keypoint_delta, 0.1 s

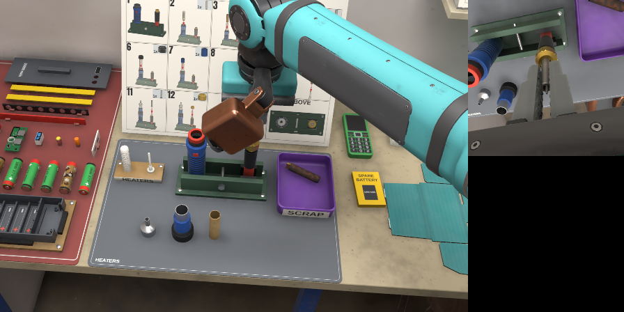R 65 649 603, 0 100 -1, 100 0 -1, 9. Camera 814, 4 77 64, 100 -5 0

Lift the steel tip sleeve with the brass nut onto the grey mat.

R501469499508501502491501502
